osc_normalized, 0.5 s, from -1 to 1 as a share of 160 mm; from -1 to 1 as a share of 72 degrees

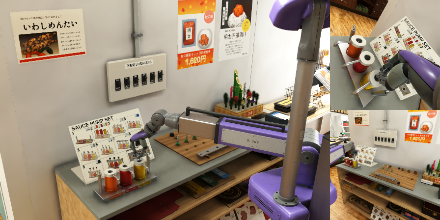R 561 535 157, 1 0 -100, 69 72 0, 12, tips 15 32 121, 24 59 122, 7 60 122, -8 29 64, -17 31 57. Base. Camera -790 948 925, 86 -35 -36, -38 -92 0

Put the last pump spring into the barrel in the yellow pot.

[0.001, -0.022, -0.045, 0.000, 0.000, 0.000, 1.00, 0.011, -0.008, 0.005, 0.000, 0.000, 0.000, 0.000, 0.000, 0.000, 0.000, 0.000, 0.000, 0.000, 0.000, 0.000, 0.000, 0.000, 0.000]
